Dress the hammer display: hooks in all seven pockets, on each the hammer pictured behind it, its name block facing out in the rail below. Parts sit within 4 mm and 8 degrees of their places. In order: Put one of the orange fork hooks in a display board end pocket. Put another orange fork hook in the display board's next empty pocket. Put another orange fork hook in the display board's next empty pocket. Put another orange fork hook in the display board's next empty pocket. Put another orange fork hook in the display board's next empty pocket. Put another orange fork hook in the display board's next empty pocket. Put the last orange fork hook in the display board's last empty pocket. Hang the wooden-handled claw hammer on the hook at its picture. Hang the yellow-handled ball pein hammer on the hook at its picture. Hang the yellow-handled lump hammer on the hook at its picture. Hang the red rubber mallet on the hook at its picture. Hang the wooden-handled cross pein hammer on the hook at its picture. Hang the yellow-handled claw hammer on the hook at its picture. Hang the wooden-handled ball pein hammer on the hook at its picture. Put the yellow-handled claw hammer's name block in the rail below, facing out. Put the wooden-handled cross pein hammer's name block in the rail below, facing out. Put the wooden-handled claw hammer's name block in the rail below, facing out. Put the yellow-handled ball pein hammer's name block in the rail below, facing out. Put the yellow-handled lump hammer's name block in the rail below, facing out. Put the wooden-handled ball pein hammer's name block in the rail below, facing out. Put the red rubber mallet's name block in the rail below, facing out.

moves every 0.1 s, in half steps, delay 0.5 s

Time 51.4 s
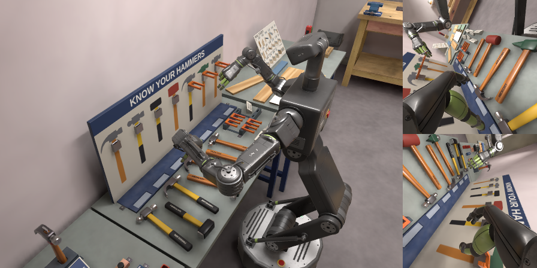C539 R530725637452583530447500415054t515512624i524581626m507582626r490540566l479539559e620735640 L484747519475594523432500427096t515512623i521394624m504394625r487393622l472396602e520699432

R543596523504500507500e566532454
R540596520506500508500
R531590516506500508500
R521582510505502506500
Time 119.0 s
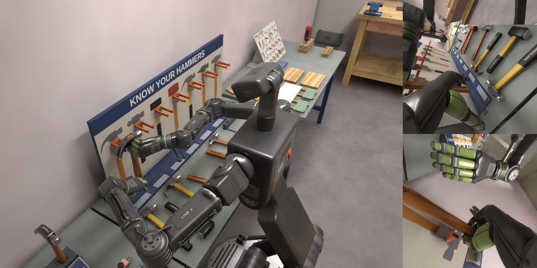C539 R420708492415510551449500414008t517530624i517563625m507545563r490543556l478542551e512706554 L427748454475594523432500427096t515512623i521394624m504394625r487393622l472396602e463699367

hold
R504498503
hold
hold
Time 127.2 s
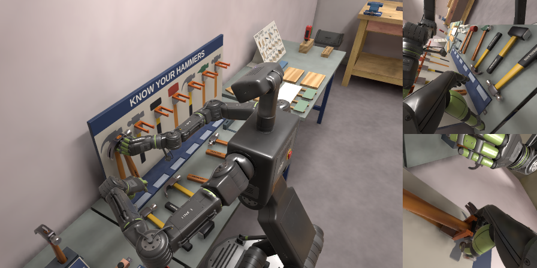C539 R411709498416502554446501416035t515513625i516581626m506544574r490541566l479539559e511708552 L427748454475594523432500427096t515512623i521394624m504394625r487393622l472396602e463699367

R503498505493498504500t498503500i499499500
R504504503t498502500
R506508499494500497500t497501500m500500501
R507510496487500489500i499499500r500500501l501500501
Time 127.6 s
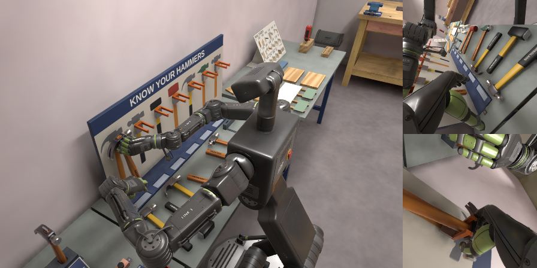C539 R411710499416502554446500416033t517514624i516580625m506544572r490541564l479540558e512709552 L427748454475594523432500427096t515512623i521394624m504394625r487393622l472396602e463699367

R509508495482498482500m500500502
R511504494481498485500
R512504496481500490500t500498500r500500501
R512506494492500488500t500497500i500501500m500500502r500500502l500500502
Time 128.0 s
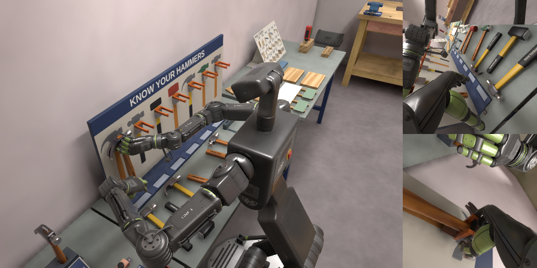C539 R411710499416502554446495416033t518514624i516581626m506544570r490540563l478539557e513711552 L427747454475594523432500427096t515512623i521394624m504394625r487393622l472396602e463699367

R517504489503500489500
R528500481512500496500
R539498475513500502500e495494496
R542496476512502505500
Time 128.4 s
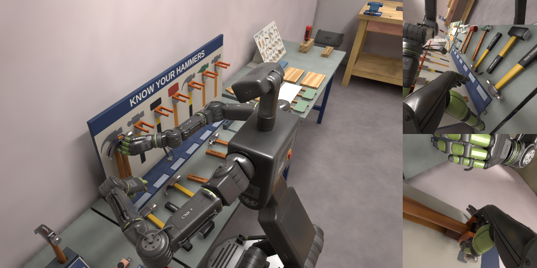C539 R412713498416518552446490416032t515515624i515580626m506544572r490540564l479539558e513711553 L427747454475594523432500427096t515512623i521394624m504394625r487393622l472396602e463699367

R537492481512502505500
R525496487509500504500
R511496494
hold
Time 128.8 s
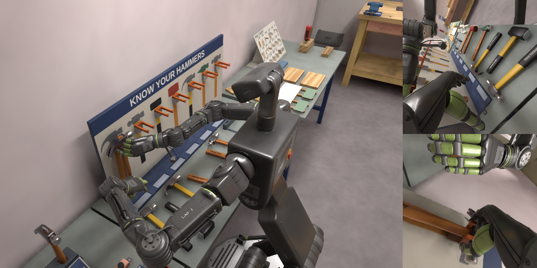C539 R416714495417520552446495416035t515512624i515581626m506544574r490540566l479539560e512709552 L427748454475594523432500427096t515512623i521394624m504394625r487393622l472396602e463699367

hold
hold
hold
R491498509495500498500t500501500i500499500
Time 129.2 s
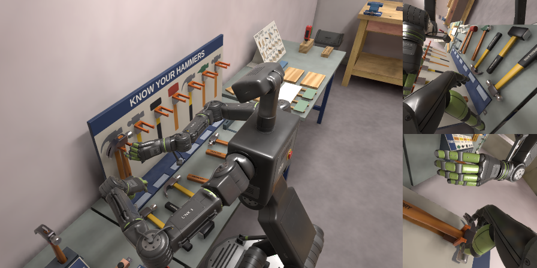C539 R422713491417514554446499416035t515512624i515581626m506544574r490540566l479539560e512709552 L427747454475594523432500427096t515512623i521394624m504394625r487393622l472396602e463699367

R480500517494500497500
R473502521494500497500
R472500519
R474498520497500499500
R476496519
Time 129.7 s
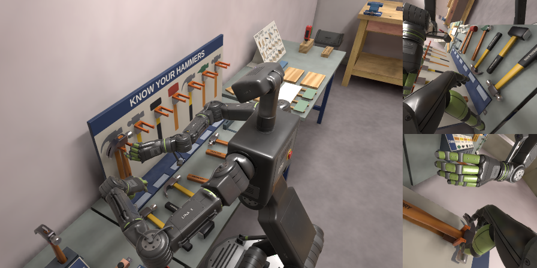C539 R422713491417514554446499416035t515512624i515581626m506544574r490540566l479539560e512709552 L427747454475594523432500427096t515512623i521394624m504394625r487393622l472396602e463699367

R478496518501500502500
R481496516504500503500
R489490510508500507500m500500501
R497486504512500510500
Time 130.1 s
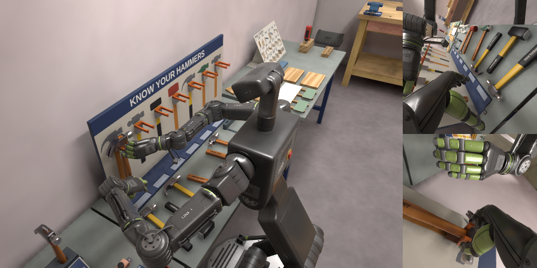C539 R416714495417518553445497416034t515513624i515580626m506544574r490540566l479539560e512708552 L427747454475594523432500427096t515512623i521394624m504394625r487393622l472396602e463699367

R504484498513500511500
R505482497511500512500e495492496
R506484499510500511500t497500500e496492497
R504488500
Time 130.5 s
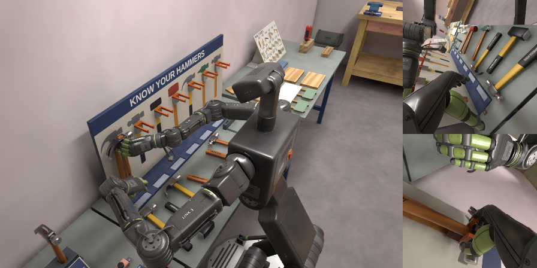C539 R411713498417516553445497416034t515513624i515580626m506544574r490540566l479539560e511708552 L427747454475594523432500427096t515512623i521394624m504394625r487393622l472396602e463699367

R503490501504500503500t496499500i499500500
Rt495500500
R504492500501500502500t495500500
Rt494500500
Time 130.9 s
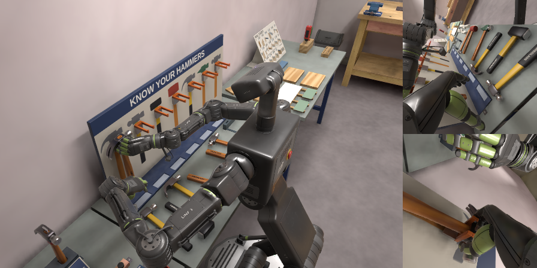C539 R410710498416505554446500416034t518513624i516580626m506544574r490540566l479539560e511707552 L427747454475594523432500427096t515512623i521394624m504394625r487393622l472396602e463698367

hold
Ri498501499
Rt495500499
Rt495499499
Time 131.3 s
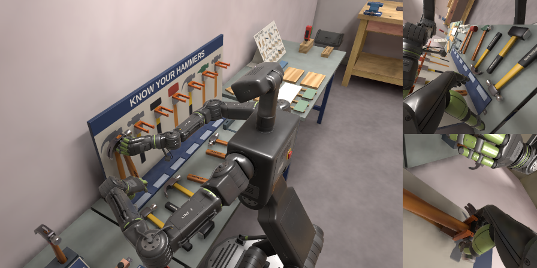C539 R410710498416502555445501416034t517513624i516580626m506544574r490540566l479539560e511707552 L427748454475594523432500427096t515512623i521394624m504394625r487393622l472396602e463698367

R505494502497498504500i498501500
R507496501496496505500t495499500
R507498501495496503500t495499500i498502500
R507498501495496503500i498502500
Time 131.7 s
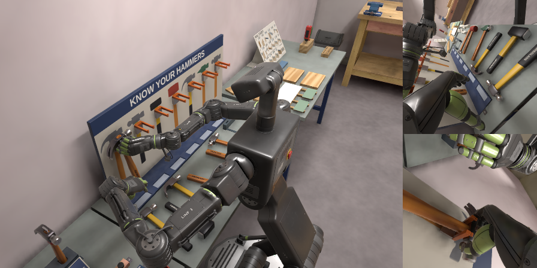C539 R410709498416502555445501416034t516513625i516581625m506544574r490540566l479539560e511707552 L427747454475594523432500427096t515512623i521394624m504394625r487393622l472396602e463698367

R504502500494496501500t496499500
R504508500494498497500
R506508499488500490500t496499500
R510508497483500484500
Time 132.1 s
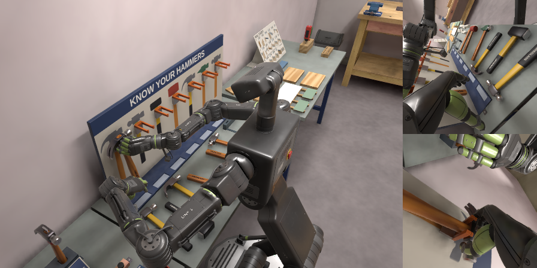C539 R411710498415501553447498415035t515513624i515581625m506544574r490540566l479539560e512709553 L427748454475594523432500427096t515512623i521394624m504394625r487393622l472396602e463698367

R512506496478500484500t497499499i501500500
R512502496480500488500
R512502496492502488500t500499500
R514504493505504488500t503500500
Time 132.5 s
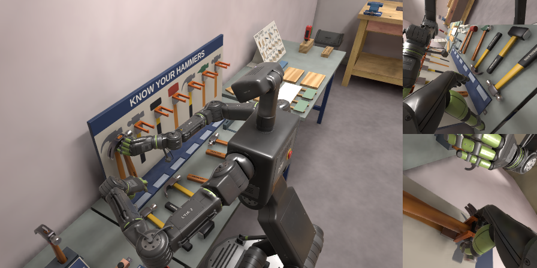C539 R411711498414505551449495414035t514512625i514581625m506544574r490540566l479539560e513710553 L427747454475594523432500427096t515512623i521394624m504394625r487393622l472396602e463698367

R526502484512504494500t504501500
R537500476514502502500t503501500
R541496474513502507500
R538494478510502506500
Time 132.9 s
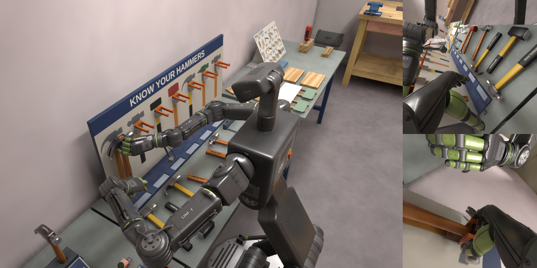C539 R413713497415521549448488416037t511511624i514582625m506544574r490540566l479539560e513709553 L427747454475594523432500427096t515512623i521394624m504394625r487393622l472396602e463699367

R525494487506500503500e495494496
R512496496
hold
R503498501
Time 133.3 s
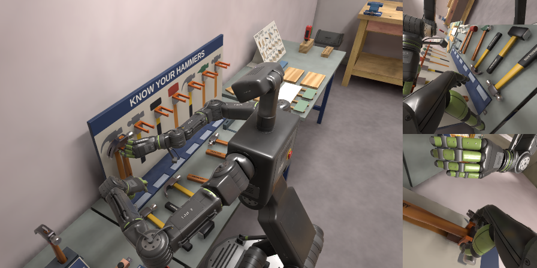C539 R418714493417518553446496416036t515512624i514582625m506544574r490540566l479539560e512709552 L427748454475594523432500427096t515512623i521394624m504394625r487393622l472396602e463699367

hold
hold
R503490501501500502500t500512500i500488500
R503486501504500503500
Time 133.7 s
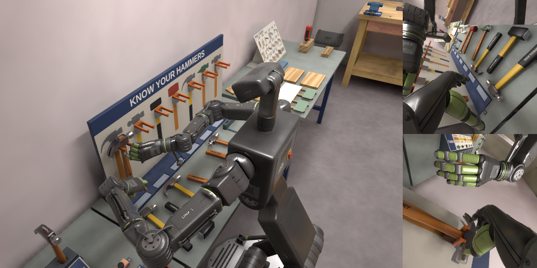C539 R422713491417514554446499416036t515512624i514582625m506544574r490540566l479539560e511708552 L427747454475594523432500427096t515512623i521394624m504394625r487393622l472396602e463699367

R503484501t500511500i500488500
R503484501503500501500t500502500
R501482502t500502500i500497500
R501484502503500501500t500502500
R501484502504500503500i501495499m500500499l500500499
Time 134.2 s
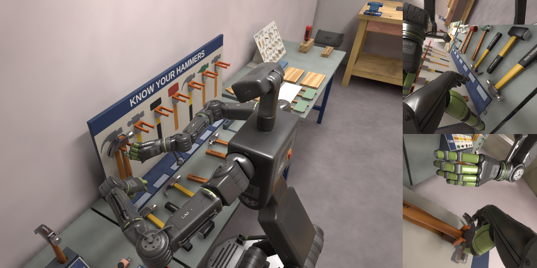C539 R422712491417513554445499416023t515520624i514573625m506544574r490540566l479539560e511707552 L427747454475594523432500427096t515512623i521394624m504394625r487393622l472396602e463699367

R501484502t500502500i500499500m499500500l500499500
R491490509t501503499i501496499m500500499l500500499
R482496514t500501500i500502500m500500501l500500501
R484498513
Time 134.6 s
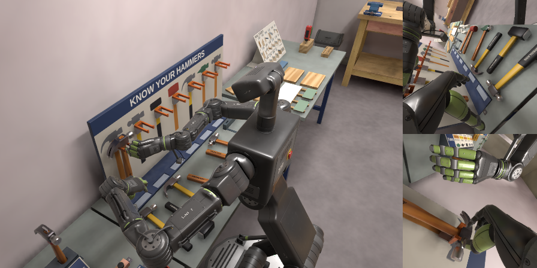C539 R422709491417512554445500416016t515524624i515568625m506544574r490540566l479539560e511705552 L427747454475594523432500427096t515512623i521394624m504394625r487393622l472396602e463699367

R493496508
R498496505
R498498505
R500498504
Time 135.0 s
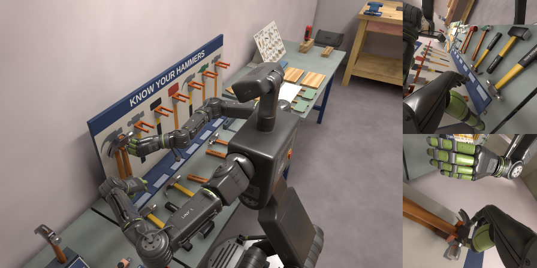C539 R419707493417510554445501416012t515527624i516565625m506543574r490540566l479539559e510704552 L427747454475594523432500427096t515512623i521394624m504394625r487393622l472396602e463699367

hold
hold
hold
hold
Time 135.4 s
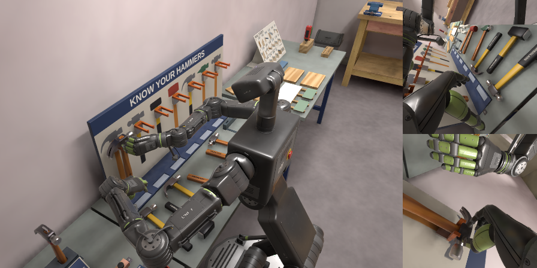C539 R418707494417510554445501416014t515527624i515567625m506543575r490540566l479539560e511704552 L427747454475594523432500427096t515512623i521394624m504394625r487393622l472396602e463699367

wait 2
R506498499t500498500i500502500
R512498496
R521498489
R529496483
R531496482
R528498485
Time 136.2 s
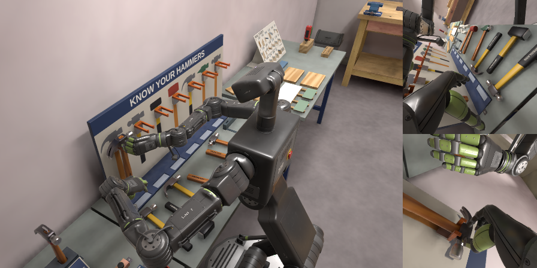C539 R418707494417510554445501416014t515527624i515567625m506544575r490540566l479539560e511704552 L427747454475594523432500427096t515512623i521394624m504394625r487393622l472396602e463699367

R521498489
R512498494
R510498497
R506498499e496492497
